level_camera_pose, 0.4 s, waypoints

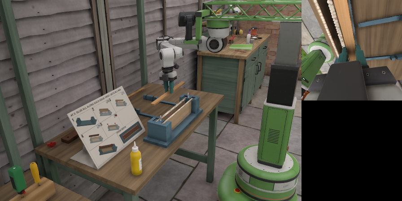R 88 600 1539, 6 100 -3, -85 6 53, 24. Base. Camera 800, -2 39 92, 100 4 0
R522650635506600497415506553024 B500500500

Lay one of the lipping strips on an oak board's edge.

R524663620496600502415495553000
